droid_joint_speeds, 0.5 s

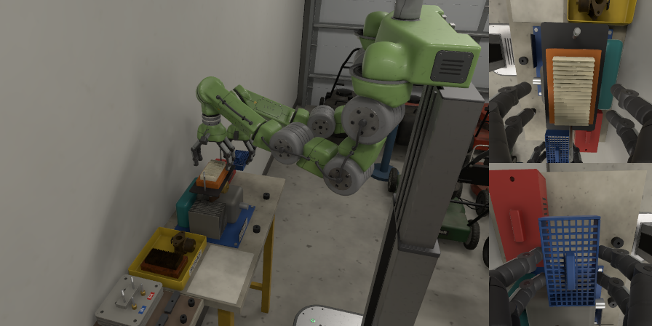R joints 1 -12 74 45 129 136 -52, 518 -203 1020, 1 0 -100, -100 0 -1, 59, tips 18 -37 146, 18 38 146, -18 38 146, -18 -37 147. L joints -22 12 74 27 121 147 -37, 547 7 1116, 0 -1 -100, 100 0 0, 95, tips 19 56 147, 18 -55 147, -18 -56 147, -18 55 147. Torso joints 841. Base. Camera 156 1040 1771, 23 -83 -51, -96 -27 0

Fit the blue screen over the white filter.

[-0.18, 0.36, 0.43, -0.47, -0.65, 0.79, -0.46, 0.65, 0.000, 0.000, 0.000, 0.000, 0.000, 0.000, 0.000, 0.000, 0.000, 0.000, 0.000, 0.000, -0.21, -0.65, 0.73, 0.01, -0.20, 0.23, -0.90, 0.38, -0.002, -0.022, 0.000, 0.000, 0.020, 0.000, 0.000, 0.019, 0.000, 0.000, -0.021, 0.000, -0.008, 0.000, 0.000, 0.000]
